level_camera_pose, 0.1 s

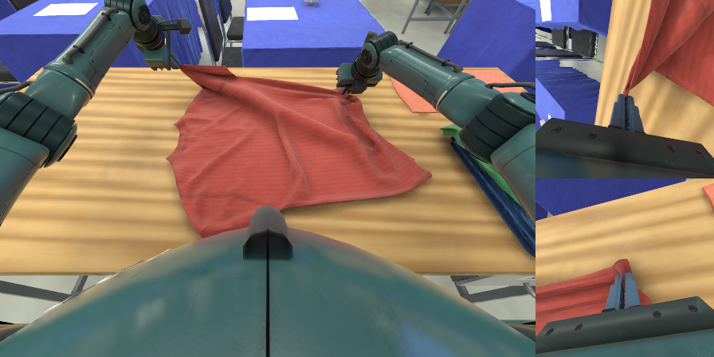R 253 394 639, 0 82 58, 100 -1 1, 4. L -276 314 649, 0 79 61, 1 61 -79, 3. Base. Head 0 54. Camera 1217, 0 81 59, 100 0 0
R563599410500582558600499501004 L431579412500579561501561421003 B500500500 E500500

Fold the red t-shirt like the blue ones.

R561599410502582558600498500002 L428579413500579562501562421002
